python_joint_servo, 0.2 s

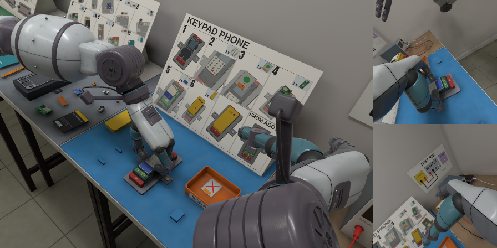R joints 78 64 -16 143 -136 87 -50, 663 -257 294, 66 60 -45, 63 -77 -11, 119, tips 21 -14 152, 30 130 154, 6 130 155. L joints 120 46 -86 114 102 -56 -25, 629 11 32, -2 -3 -100, -3 100 -3, 15, tips 24 -33 134, 26 -81 136, 9 -56 79. Torso joints 277. Camera 321 -302 586, 59 43 -68, 65 -75 9
right.servo_j([1.369, 1.112, -0.279, 2.489, -2.372, 1.523, -0.881])
right.gripper.move(0.119)
right.move_thumb(0.021, -0.014, 0.152)
right.move_index(0.030, 0.130, 0.154)
right.move_middle(0.006, 0.130, 0.155)
left.servo_j([2.087, 0.800, -1.501, 1.997, 1.773, -0.972, -0.429])
left.gripper.move(0.015)
left.move_thumb(0.024, -0.033, 0.134)
left.move_index(0.026, -0.081, 0.136)
left.move_middle(0.009, -0.056, 0.079)
torso.move(0.277)

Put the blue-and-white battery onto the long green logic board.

right.servo_j([1.372, 1.110, -0.282, 2.490, -2.373, 1.526, -0.881])
left.servo_j([2.097, 0.793, -1.508, 1.999, 1.757, -0.986, -0.412])
left.move_thumb(0.024, -0.032, 0.134)
left.move_index(0.026, -0.081, 0.135)
